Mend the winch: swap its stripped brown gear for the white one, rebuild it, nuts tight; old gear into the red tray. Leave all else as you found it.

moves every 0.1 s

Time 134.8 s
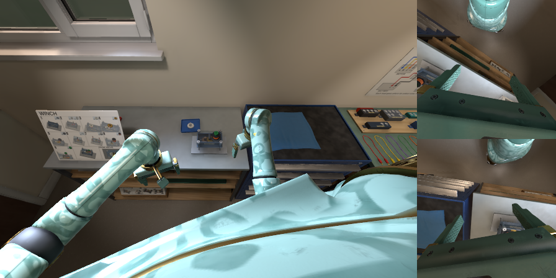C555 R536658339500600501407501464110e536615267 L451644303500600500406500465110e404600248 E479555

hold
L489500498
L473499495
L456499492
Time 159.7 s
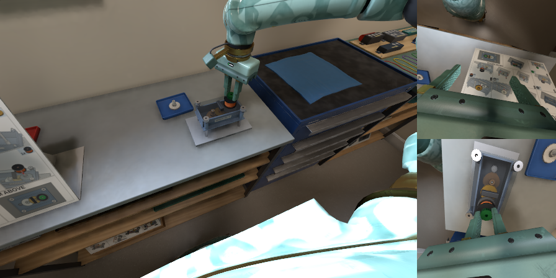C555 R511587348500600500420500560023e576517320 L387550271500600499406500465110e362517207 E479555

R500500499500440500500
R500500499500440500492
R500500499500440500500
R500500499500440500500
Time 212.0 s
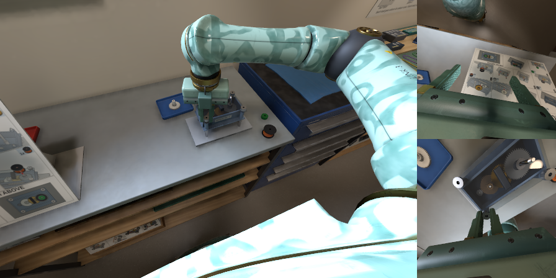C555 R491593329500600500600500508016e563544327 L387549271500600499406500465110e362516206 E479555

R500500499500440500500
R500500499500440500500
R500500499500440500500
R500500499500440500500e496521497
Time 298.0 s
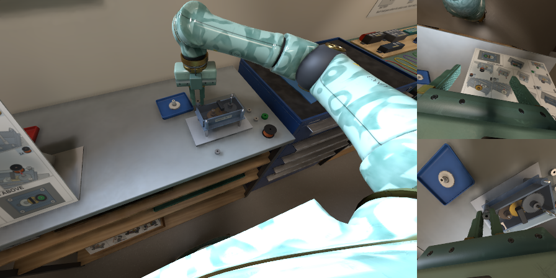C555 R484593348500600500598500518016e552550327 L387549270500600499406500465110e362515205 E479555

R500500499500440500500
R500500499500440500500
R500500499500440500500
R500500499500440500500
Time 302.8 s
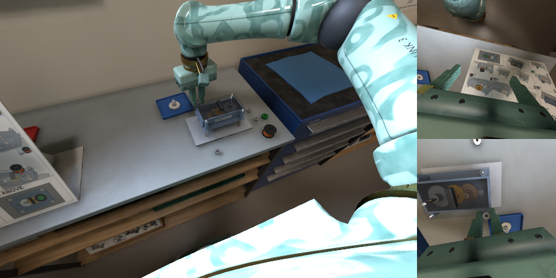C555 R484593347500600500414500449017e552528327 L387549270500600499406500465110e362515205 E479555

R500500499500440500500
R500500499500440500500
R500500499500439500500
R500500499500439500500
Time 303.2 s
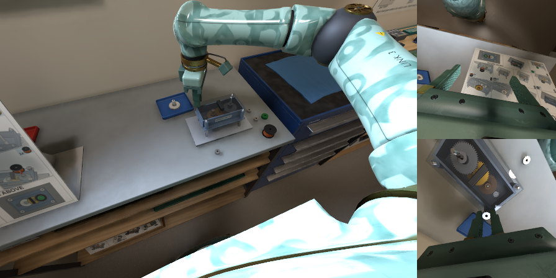C555 R484593348500600500486500401017e553535328 L387549270500600499406500465110e362515205 E479555

R500500499500440500500
R500500499500440500500
R500500499500440500500
R500500499500440500500
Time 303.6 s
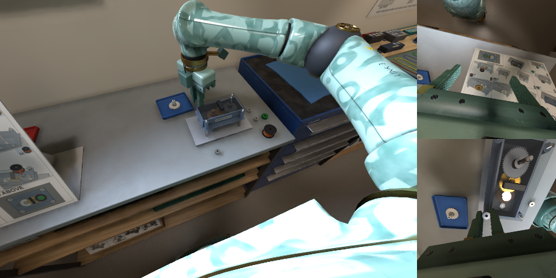C555 R484593348500600500576500435017e553542328 L387549270500600499406500465110e362515205 E479555

R500500499500440500500
R500500499500440500500
R500500499500440500500
R500500499500440500500
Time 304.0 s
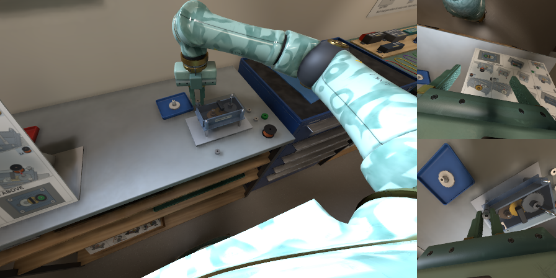C555 R484593348500600500598500518017e552548327 L387549270500600499406500465110e362515205 E479555

R500500499500440500500
R500500499500440500500
R500500499500440500500
R500500499500440500500
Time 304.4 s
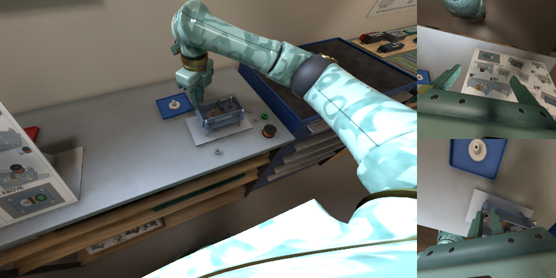C555 R484593348500600500548500588017e551555326 L387549270500600499406500465110e362515205 E479555

R500500499500440500500
R500500499500444500500
R500500499500465500500
R500500499500487501500
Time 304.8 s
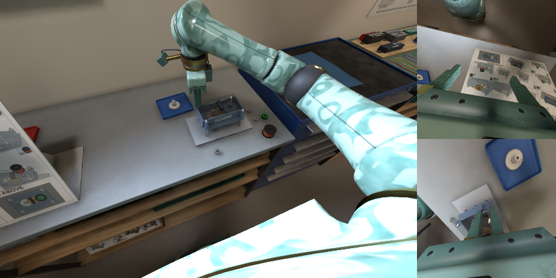C555 R484593348500600500485500599017e549560325 L387549270500600499406500465110e362515206 E479555

hold
R500500499500500500500
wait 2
R500500499500524500510
R500500499500549500508
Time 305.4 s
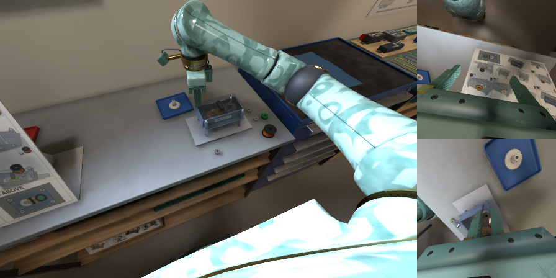C555 R484593348500600500497500600027e549559325 L387549270500600499406500465110e362515206 E479555

R501499500500560500500e506486503
R501499500500560500500
R501499500500560500500
R500499500500560500500
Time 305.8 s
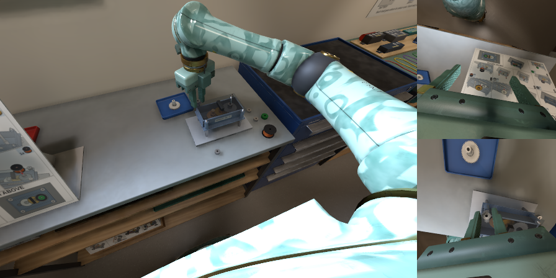C555 R484593348500600500576500565025e551553327 L387549270500600499406500465110e362515206 E479555

R500499499500560500500
R500499499500560501500
R500499500500560501500
R501499500500560500500
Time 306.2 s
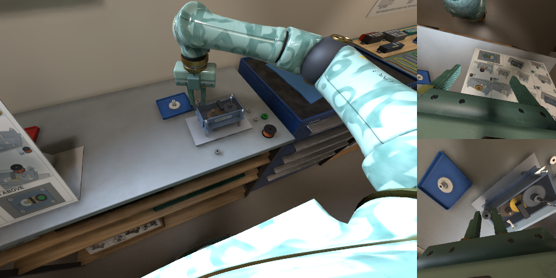C555 R484593348499600500598501482025e553545328 L387549270500600499406500465110e362515206 E479555

R500499499500560500500
R500499499500560500500
R500499500499560500500
R500499500499560500500
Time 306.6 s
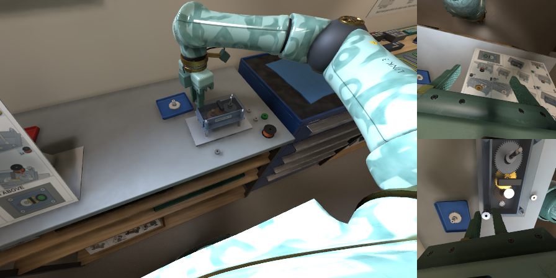C555 R484593348500600500547500412025e553538328 L387549270500600499406500465110e362515206 E479555

R500500499500560500500
R501500499500560500500
R501499499500560501500
R500499500500560501500
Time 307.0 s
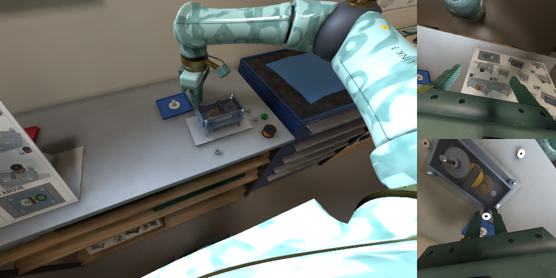C555 R484593347500600500461500408025e553532328 L387549270500600499406500465110e362515206 E479555

R500499500500560500500
R500499500500560500500
R500499499500560500500
R501499499500560501500
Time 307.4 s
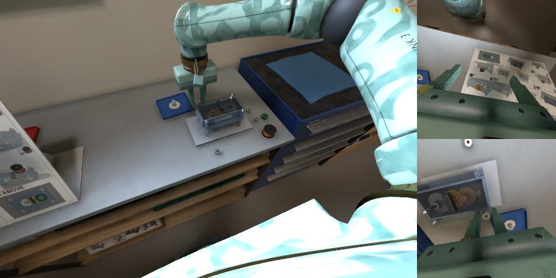C555 R484593348500600500404500472025e552525327 L387549270500600499406500465110e362515206 E479555

R501499499500560501500
R500499500499560500500
R500499500499560500500
R500499500500557500500
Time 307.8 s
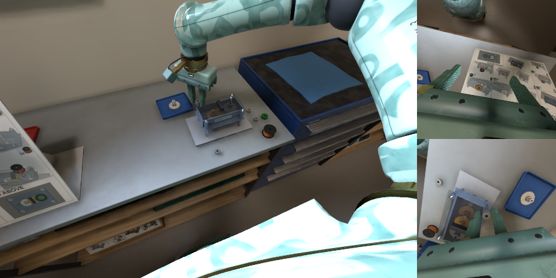C555 R484593347500600499418501557025e549518325 L387549270500600499406500465110e362515206 E479555

R501499499500536500500
hold
hold
R500500500501500500500
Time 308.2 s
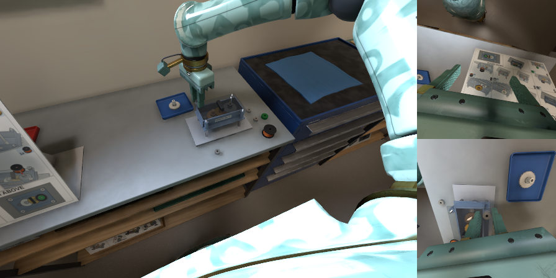C555 R484593347500600499440501580025e548515324 L387549270500600499406500465110e362515206 E479555

hold
hold
R500499499500475500484
R500499499500450500500
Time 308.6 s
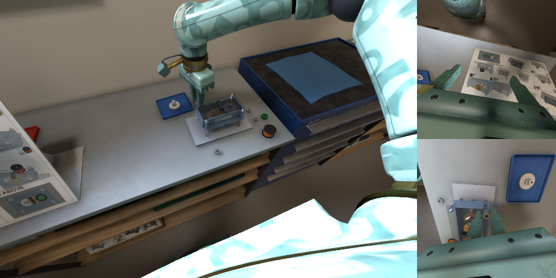C555 R484593347500600500438500578020e549516325 L387549270500600499406500465110e362515206 E479555

R500500499499440500500
R500500499499439500500
R500500500500440500500
R500500500500440500500
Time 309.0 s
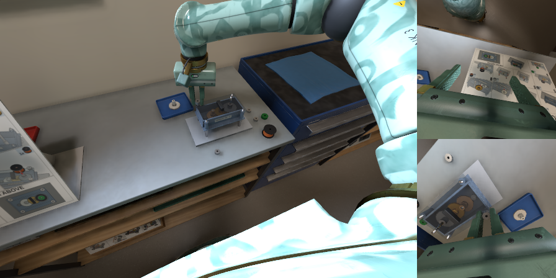C555 R484593347500600500400500491016e551524326 L387549270500600499406500465110e362515205 E479555

R500500500500440500500
R500499499500440500500
R500499499500440500500
R500499499500440500500
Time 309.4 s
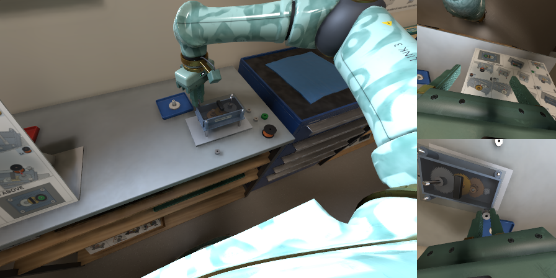C555 R484593347500600500445500417016e553532327 L387549270500600499406500465110e362515205 E479555

R500499499500440500500
R500499499500440500500
R500499499500440500500
R500499499500440500500
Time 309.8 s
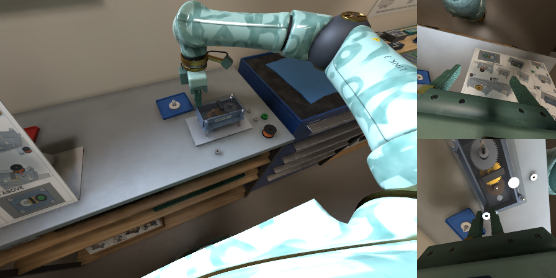C555 R484593348500600500530500405016e553539328 L387549270500600499406500465110e362515205 E479555

R500499499500440500500
R500499499500440500500
R500499499500440500500
R500499499500440500500
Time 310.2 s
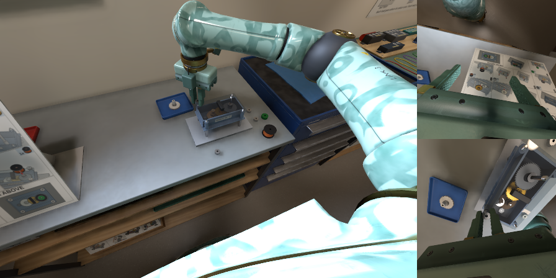C555 R484593348500600500593500463016e553545327 L387549270500600499406500465110e362515205 E479555

R500499499500439500500
R500499499500440500500
R500499499500440500500
R500499499500440500500
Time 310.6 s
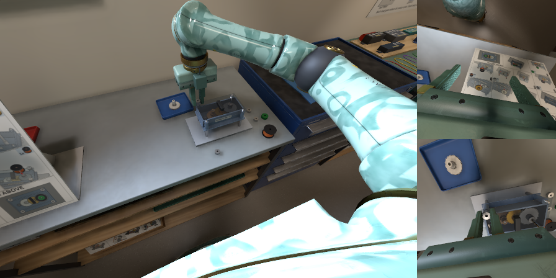C555 R484593348500600500587500549016e552552327 L387549270500600499406500465110e362515205 E479555

R500499499500440500500
R500499499500440501500
R500499499500440501500
R500499499500444500500
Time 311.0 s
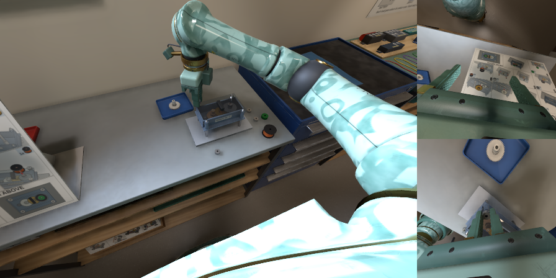C555 R484593348500600500516500599016e550558325 L387549270500600499406500465110e362515205 E479555

R500499499500465500500
R500499499500487500500
hold
hold
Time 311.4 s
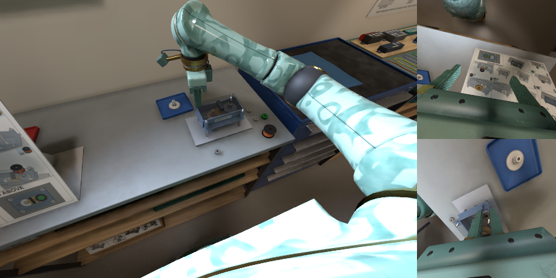C555 R484593348500600500484500599016e549560325 L387549270500600499406500465110e362515206 E479555

R500499499500525500510
R500499499500549500509e505489503
R501499500500559500500
R501500500500560500500
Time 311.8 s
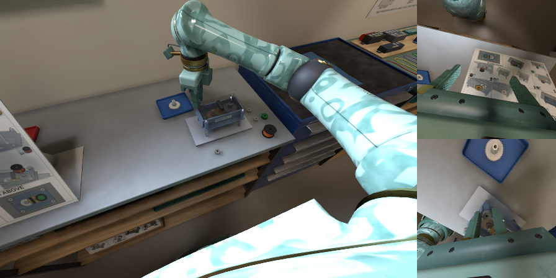C555 R484593348500600500540500591025e550556326 L387549270500600499406500465110e362515206 E479555

R501499500500560500500
R500499499500560500500
R500499499500560501500
R500499500500560501500
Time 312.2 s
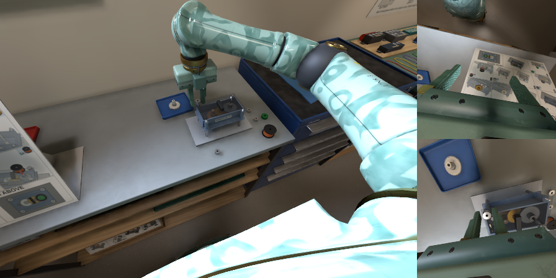C555 R484593348500600500597500526025e552548327 L387549270500600499406500465110e362515206 E479555

R501499500500560500500
R500499499499560500500
R500499499499560500500
R501499500500560500500
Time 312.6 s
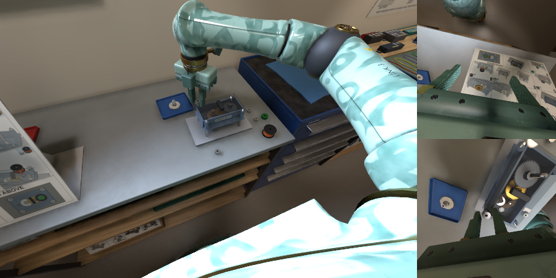C555 R484593348500600500581500441025e553541328 L387549270500600499406500465110e362515206 E479555

R501500500500560500500
R500500499500560500500
R500499500500560500500
R500499499500560500500
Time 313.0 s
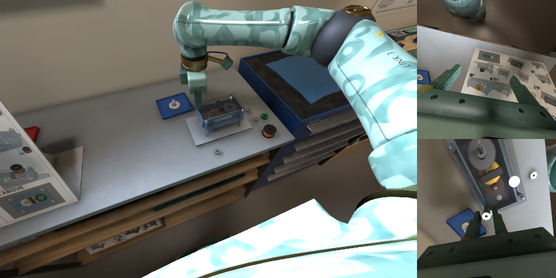C555 R484593348500600500505500400025e553535328 L387549270500600499406500465110e362515206 E479555

R500499499499560500500
R500499500499560500500
R500499500500560500500
R501499500500556500500
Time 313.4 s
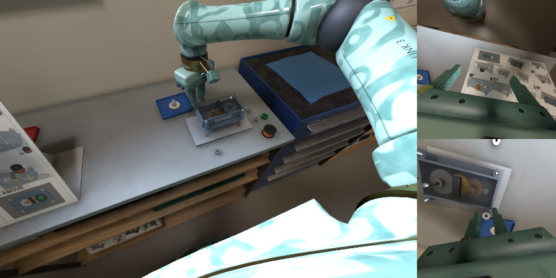C555 R484593348500600500433500426025e552528327 L387549270500600499406500465110e362515206 E479555

R501499499500536501500
hold
R500499500500502500500
hold
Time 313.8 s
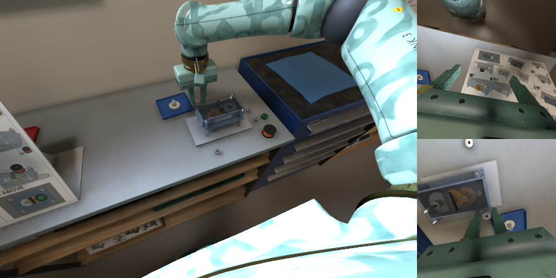C555 R484593347500600500408500461025e552525327 L387549270500600499406500465110e362515206 E479555

hold
R500500499500475500484
R500500499500450500500
R501500500500440500500
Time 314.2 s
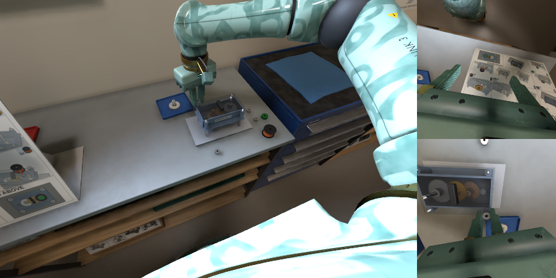C555 R484593348500600500427500431016e552528327 L387549270500600499406500465110e362515206 E479555

R500500499501439500500
R500500499501440500500
R500500499500440500500
R500500499500439500500
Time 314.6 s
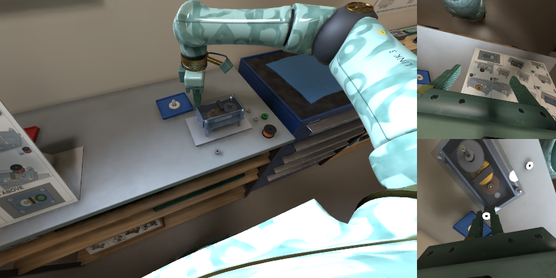C555 R484593348500600500496500400016e553535328 L387549270500600499406500465110e362515205 E479555

R500500499500439500500
R500500499500440500500
R500500499500440500500
R500500499500440500500
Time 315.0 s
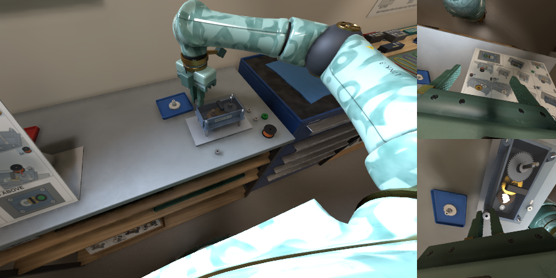C555 R484593348500600500576500435016e553542328 L387549270500600499406500465110e362515205 E479555

R500500499500440500500
R500500499500440500500
R500500499500440500500
R500499499500440500500
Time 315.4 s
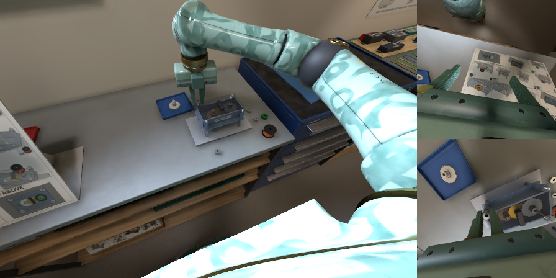C555 R484593348500600500598500518016e552549327 L387549270500600499406500465110e362515205 E479555

R500499499500440500500
R500499499500440500500e495519497
R500498499500439500500
R500499499500440500500
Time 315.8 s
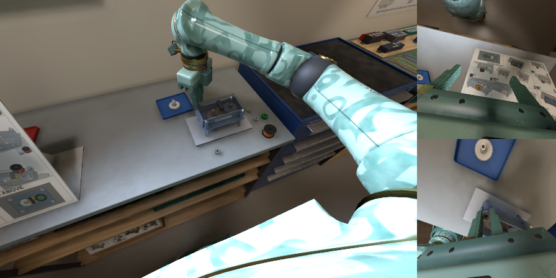C555 R484592348500600500537500593016e550556326 L387549270500600499406500465110e362515206 E479555

R500498499500444500500
R500499499500465500500
R500500500500487500500
R501500500
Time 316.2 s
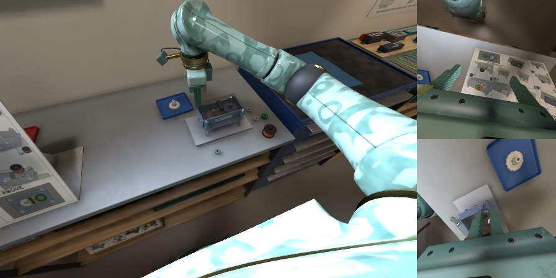C555 R484592348500600500484500599016e549559325 L387549270500600499406500465110e362515206 E479555

hold
hold
R500496500
R500492498500504500500
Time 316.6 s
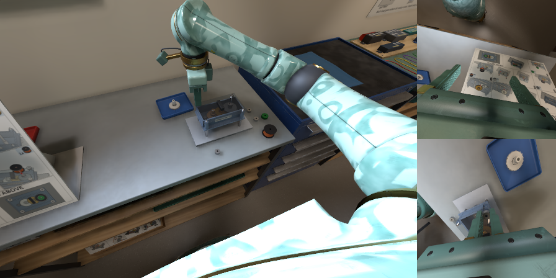C555 R484591348500600500484500599016e549559325 L387549270500600499406500465110e362515205 E479555

R500486492500521500500
R501483484500540500500
R502486472500550500500
R502493463499554500500e513477502
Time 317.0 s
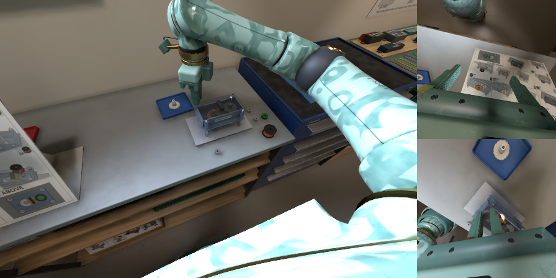C555 R484586341500600501533499594016e553549327 L387549270500600499406500465110e362515205 E479555

R502501459499557500500e511481501
R502507458499559500500e508482501
R502513460499559500500e506485501
R501517462499560500500e501489500
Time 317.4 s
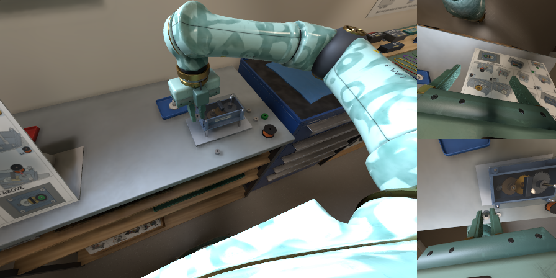C555 R485588324500600501593500536016e556542328 L387549270500600499406500465110e362515206 E479555

R502523464499560500500
R502527468499559500500
R501532474499557500500
R500535481500556500500
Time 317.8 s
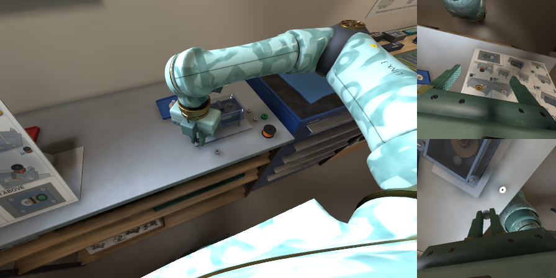C555 R485600311500600500588500452016e555541328 L387549271500600499406500465110e362515206 E479555

R500535487500554501500
R501532493500548501500
R501526497500530500500
R500519499500511500500
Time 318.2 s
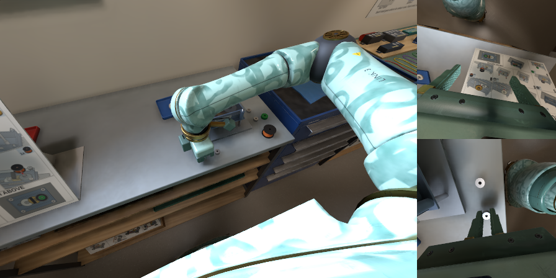C555 R485614308500600500540500408016e553545328 L387549271500600499406500465110e362515206 E479555

R500510499
hold
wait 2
R500500500500500500500
hold
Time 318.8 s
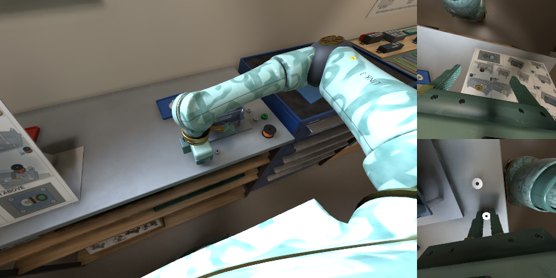C555 R485617308500600500538500408016e553547328 L387549271500600499406500465110e362515206 E479555

hold
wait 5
R500500500500500500510
R500500500500500500509
hold
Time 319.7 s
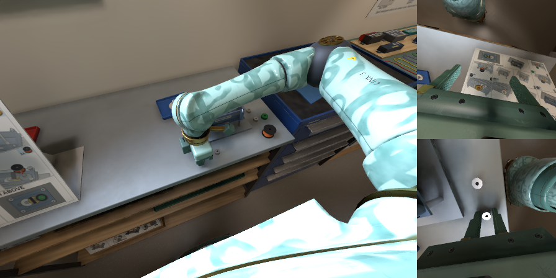C555 R485617307500600500538500407025e553547327 L387549271500600499406500465110e362515206 E479555

hold
R501497499
R501490499500499500500
R501480501500502500500
R503462506500511500500
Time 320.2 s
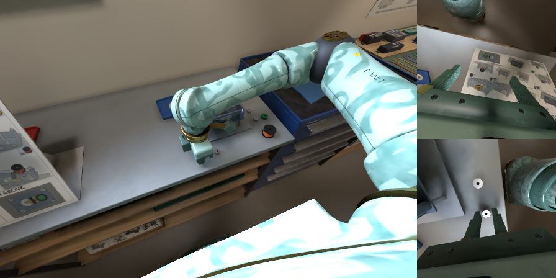C555 R485614307500600500538500408025e553544328 L387549271500600499406500465110e362515206 E479555

R506449512500523500500
R512447524500537500500
R517452535500547500500
R521461544499555500500
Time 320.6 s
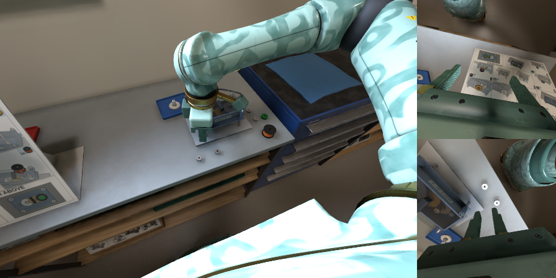C555 R489594315499600501498501400025e561526326 L387549271500600499406500465110e362515206 E479555

R523472550499557499500
R525485553500555499500
R524496550500550500500
R517507536500540500500
